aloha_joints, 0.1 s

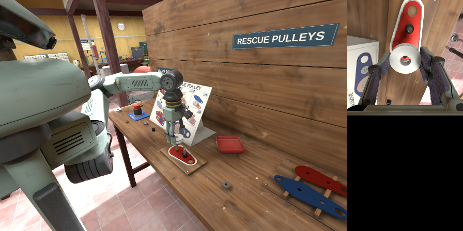R joints -55 112 68 129 60 93 18, 543 -92 96, 0 0 -100, -99 12 0, 55. Torso joints 605. Base. Camera 93 -444 467, 71 56 -42, 59 -80 -8
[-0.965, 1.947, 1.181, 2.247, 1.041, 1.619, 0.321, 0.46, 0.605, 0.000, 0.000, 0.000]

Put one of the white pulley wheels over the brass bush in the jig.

[-0.971, 1.940, 1.188, 2.249, 1.050, 1.618, 0.328, 0.38, 0.605, 0.000, 0.000, 0.000]
